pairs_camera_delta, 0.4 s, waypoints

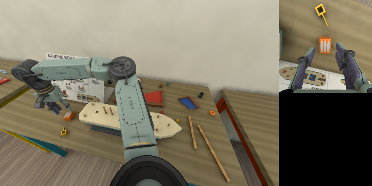R -421 93 553, 0 72 69, -100 5 -5, 53. Base. Head 12 44. Camera 1333, 0 -72 -70

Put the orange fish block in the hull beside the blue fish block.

position x=+0 y=+26 z=+27 rotation rx=-0.5 ry=+0.7 rz=+0.7 | base forward=+0 left=+0 turn_left=+0.0
